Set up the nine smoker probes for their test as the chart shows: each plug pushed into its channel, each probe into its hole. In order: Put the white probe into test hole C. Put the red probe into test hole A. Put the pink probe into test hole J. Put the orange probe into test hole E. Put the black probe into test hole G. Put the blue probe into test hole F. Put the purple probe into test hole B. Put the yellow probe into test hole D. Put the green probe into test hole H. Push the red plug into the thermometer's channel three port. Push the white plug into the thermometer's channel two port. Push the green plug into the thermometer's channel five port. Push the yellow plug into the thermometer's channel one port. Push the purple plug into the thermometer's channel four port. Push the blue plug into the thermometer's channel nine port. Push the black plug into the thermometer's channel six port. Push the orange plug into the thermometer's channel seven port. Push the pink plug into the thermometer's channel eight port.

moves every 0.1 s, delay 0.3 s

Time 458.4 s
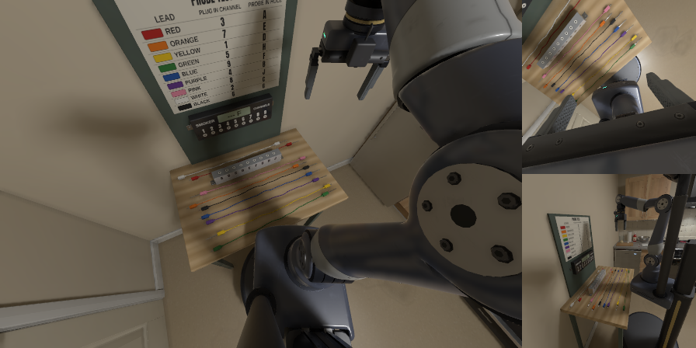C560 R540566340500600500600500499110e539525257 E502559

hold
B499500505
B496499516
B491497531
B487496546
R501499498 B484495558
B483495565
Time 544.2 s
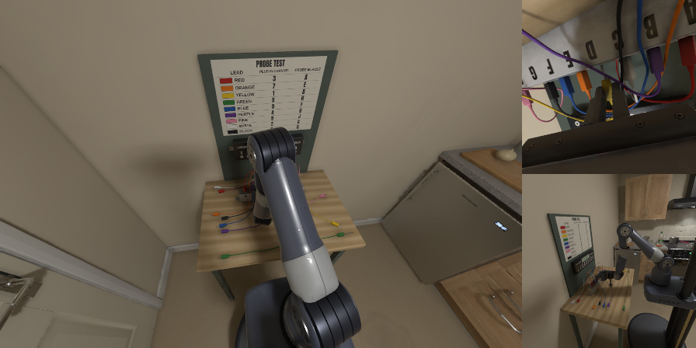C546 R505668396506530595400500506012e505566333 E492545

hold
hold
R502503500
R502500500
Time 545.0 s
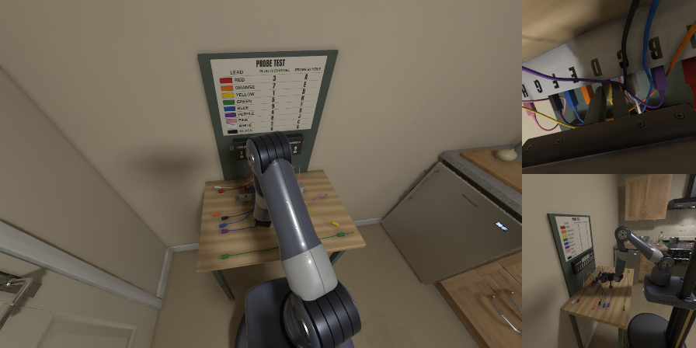C546 R505672396506531595400500506012e504569334 E492545

R502499499500500500506
hold
hold
R500492496500501500500
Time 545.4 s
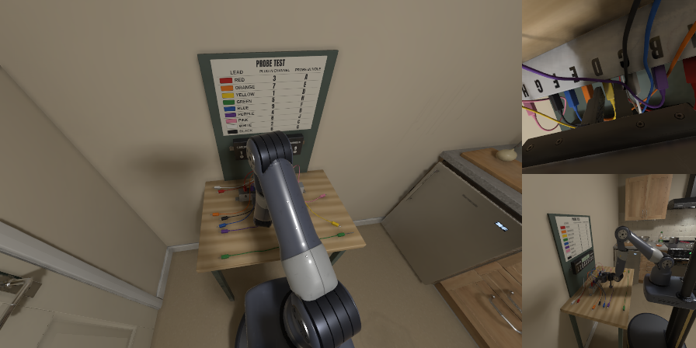C546 R506672396506532595400500506020e504569334 E492545

R500480489500502501500
R501467481500508506500
R504459473500516512500
R508461469501523517510
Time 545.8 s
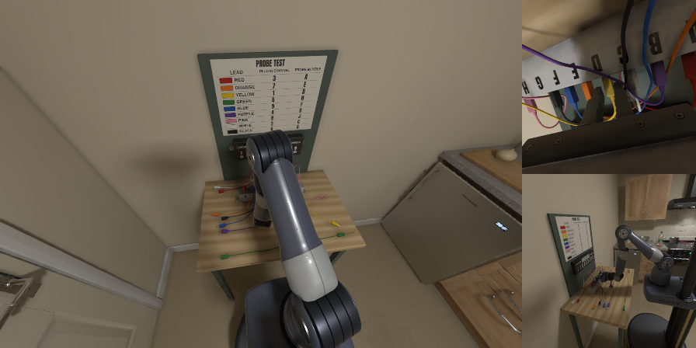C546 R505670395507532595400500507018e504567333 E492545

R512469468502527520500
R515479471502528521500
R517486474504529521500
R519490476505530521500
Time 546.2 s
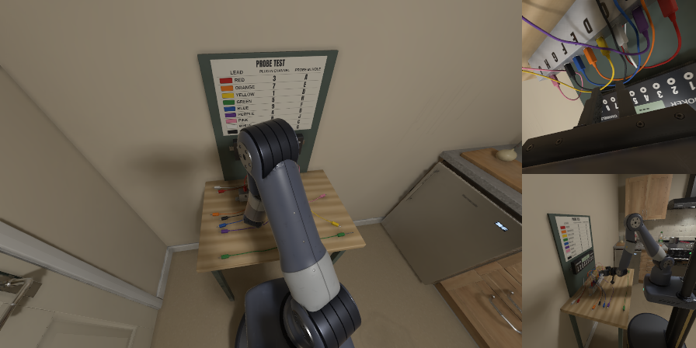C546 R507655385521533592405484528023e503552317 E492545

R521494478506530520500
R524497479507529520500
R525499480508529519500
R527501481509530519500
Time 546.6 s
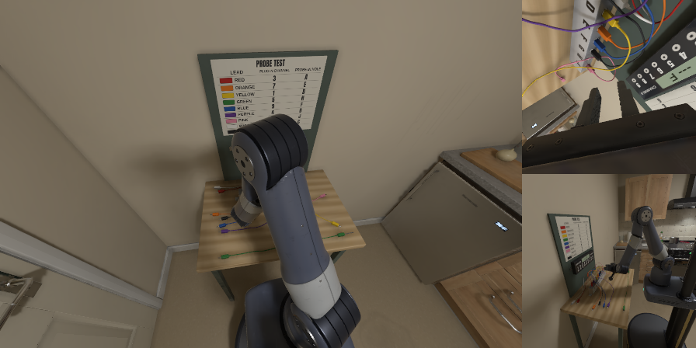C546 R515648373550540577439453564028e503545305 E492545

R527502483509530518500
R528504484510529517500
R529505485511529517500
R530506486511529516500
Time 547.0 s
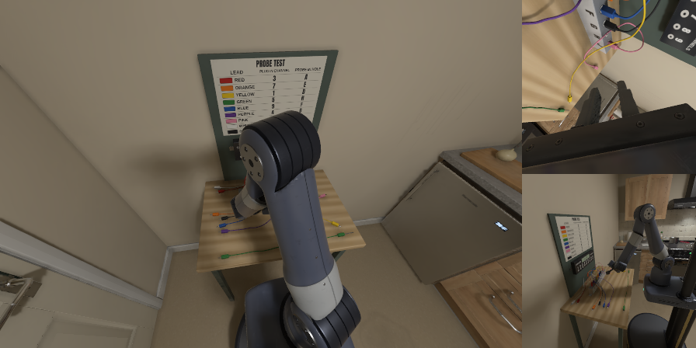C546 R525648364567549556487433573028e506542303 E492545

R530507487511530515500
R531508487512530515500
R531509488513530515500
R531509488513529514500
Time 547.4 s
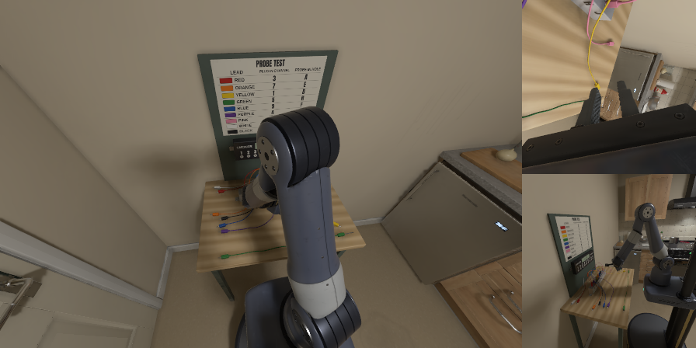C546 R537650358573559534534425557028e512540303 E492545

R531510489514529513500
R531510489514529513500
R530511489514529513500
R531511489514530512500
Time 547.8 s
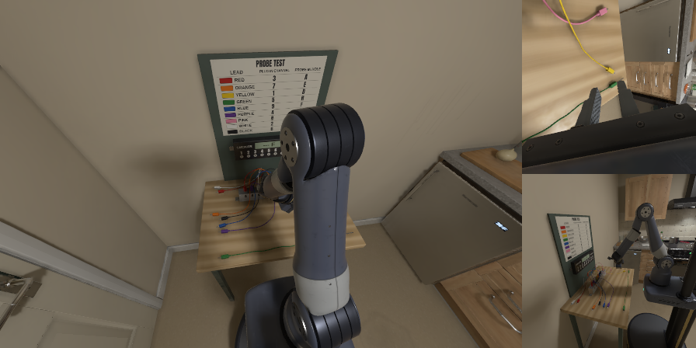C546 R549654354571569515565428523028e521539305 E492545

R531511490514530511500
R529512491515529511500
R528513491516529511500
R528514490516530510500
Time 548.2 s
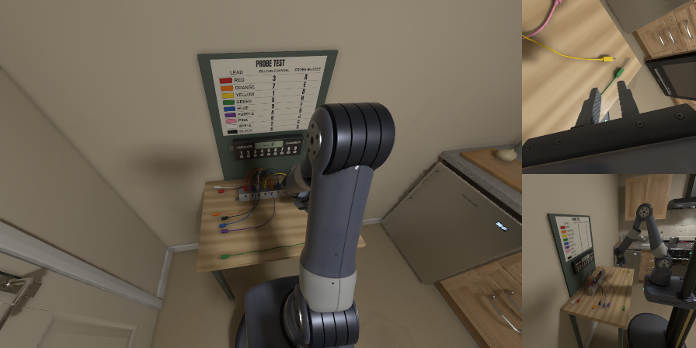C546 R564659349558581500577444470028e530539305 E492545

R528514490516530510500
R527516490516529509500
R526519489516529509500
R522524490515526508500
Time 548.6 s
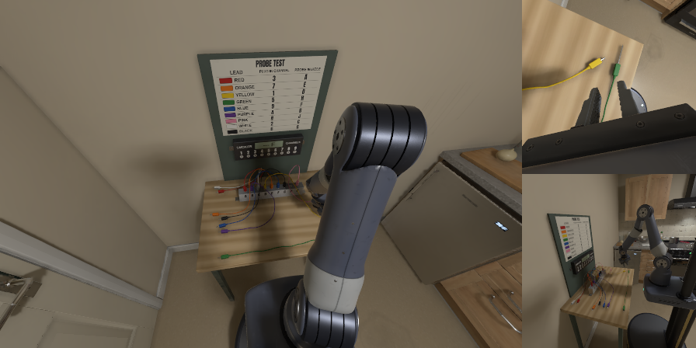C546 R576665345543590497560468427028e540539305 E492545

R516528492513521506500
R510524495508514504500
R504511497503506501500
hold
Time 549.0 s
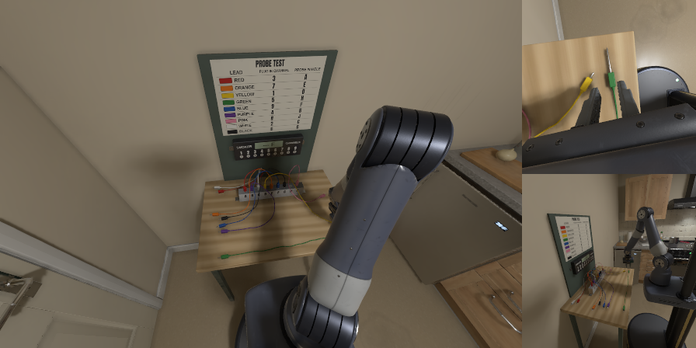C546 R586675341531595503527494404028e551541306 E492545

hold
hold
R501510500
R501521500501499500500
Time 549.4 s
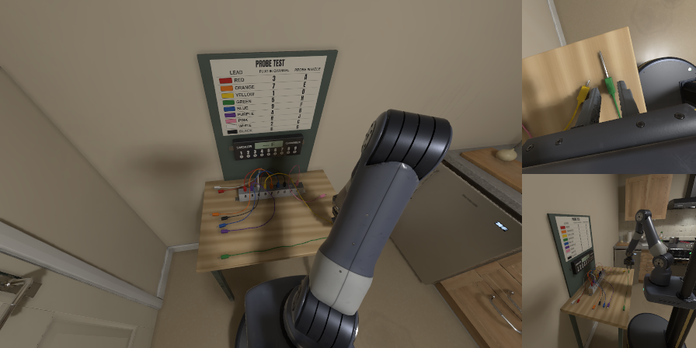C546 R588680340530595505518500402028e556544310 E492545

R500524500
R499519500
R499511500
R500505499500500500472
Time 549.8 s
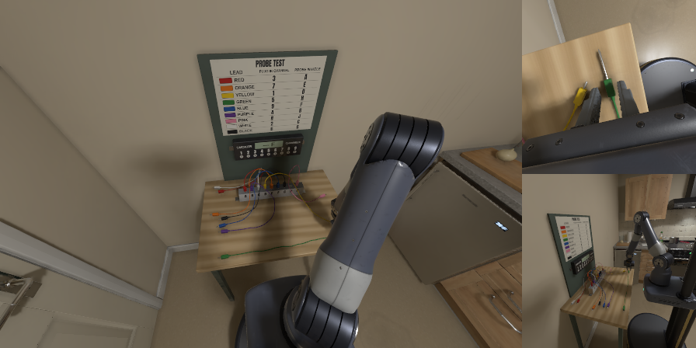C546 R588685340529595506518500402028e558547313 E492545

R500501499
hold
hold
R500500500
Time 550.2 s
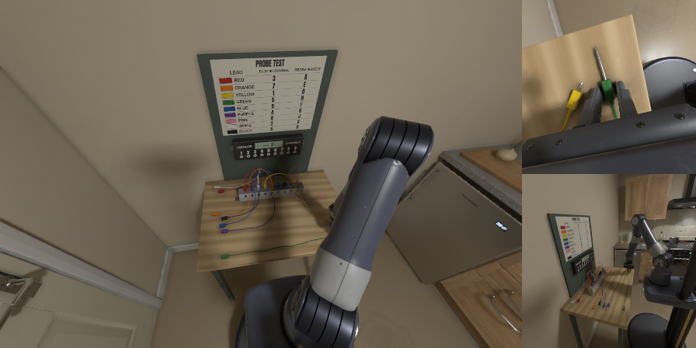C546 R588690340529595506518500402020e561551318 E492545

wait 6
R499500500
hold
hold
hold
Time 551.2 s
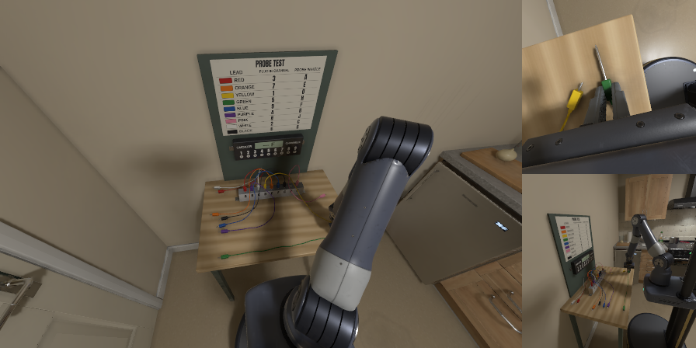C546 R588690340530595506518500402012e561551318 E492545

R500490500500501501500
R499478501499503502500
R494471505498507504500
R489469510497511507500
R483465518496516512500
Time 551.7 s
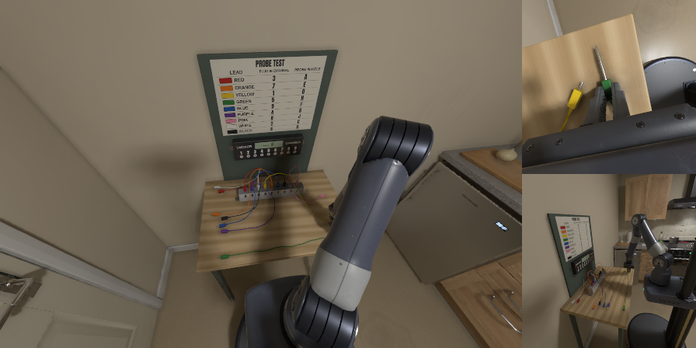C546 R588688340529596505518500402012e560550317 E492545

R476461525496520518500
R471460530498523523500
R470461532500523526500
R471463533503522528500
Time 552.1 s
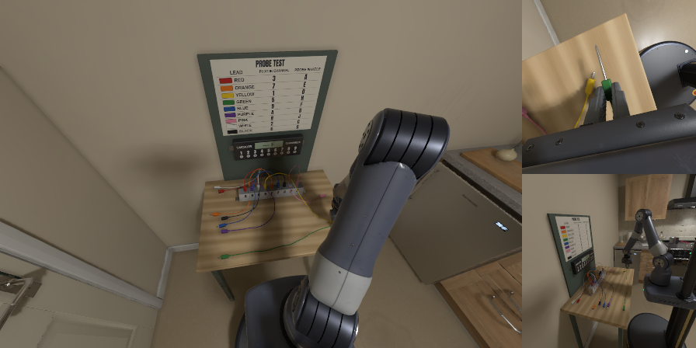C546 R585677344523597499506498400012e554543309 E492545

R471466534506521528500
R471468534509521527500
R472471534512522526500
R473474534515522524500
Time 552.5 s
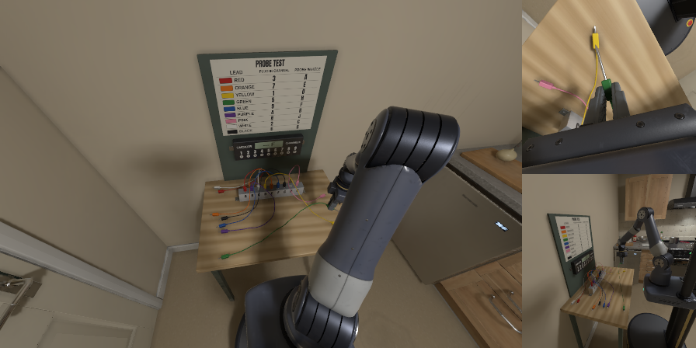C546 R571658359482598496471491405012e554541306 E492545

R473477533517522522500
R473481534519522520500
R474486534520523518500
R476493531519522514500
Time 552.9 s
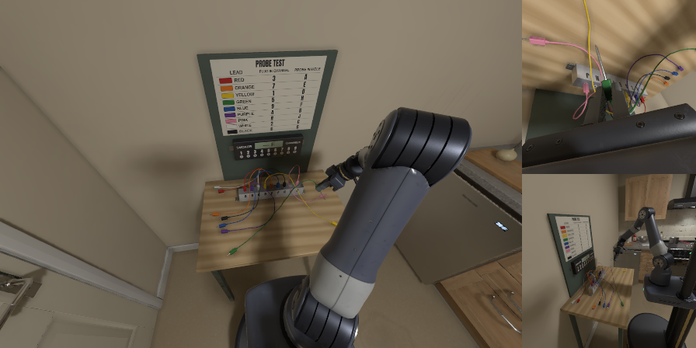C546 R558645374450583523446491416012e555541304 E492545

R479499528517521511500
R482507524515519508500
R484514521513517506500
R486523519512516504500
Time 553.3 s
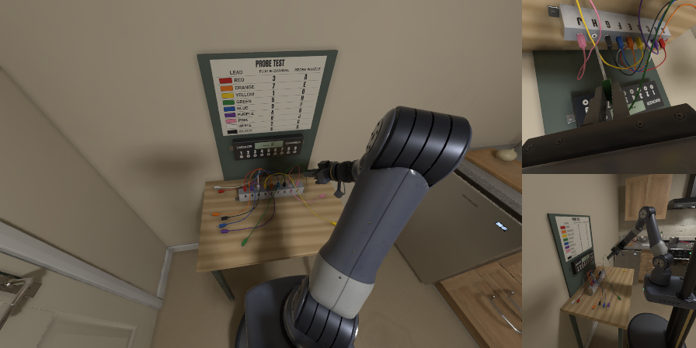C546 R547638389445557561424496436012e553540304 E492545

R488533517510515503500
R492537510506510502500
R497533504503505501500
R500520500
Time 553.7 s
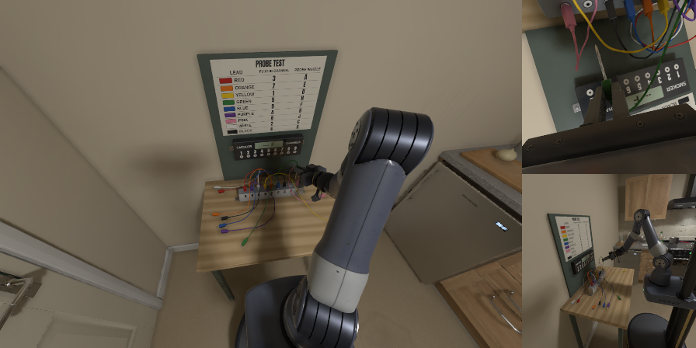C546 R540644399459538583410499457012e551545314 E492545

hold
hold
hold
hold
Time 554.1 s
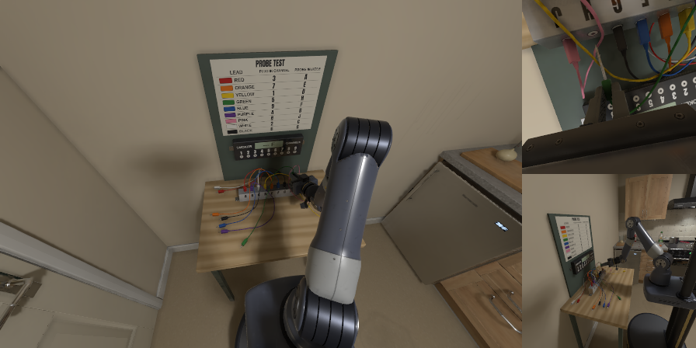C546 R538657402467532589406500466012e551556327 E492545

hold
R500501499
R500504498
R500508499
R500511499
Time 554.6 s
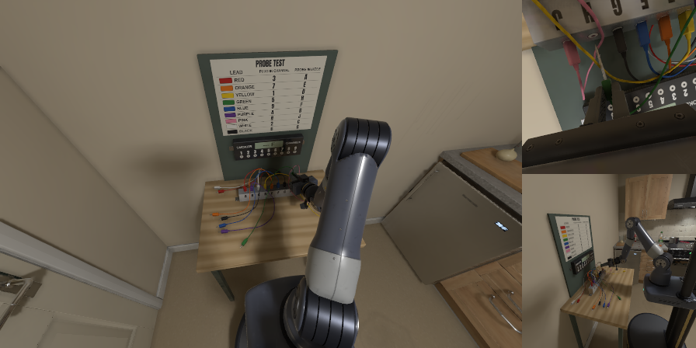C546 R538657402467532589406500465012e551556327 E492545

R500508499
hold
hold
hold
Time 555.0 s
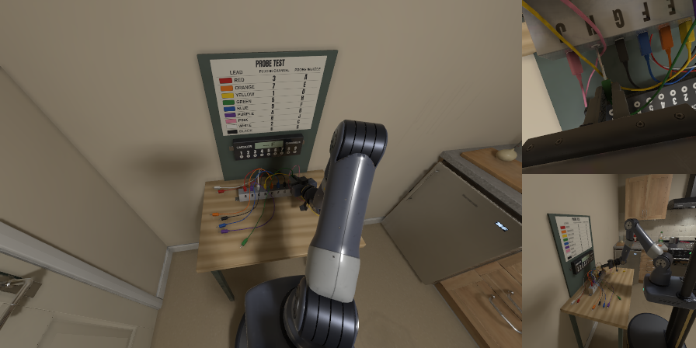C546 R538661401467532589406500465012e552559330 E492545

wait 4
R500509499
R500518499
R500523499500500501500
R500522499
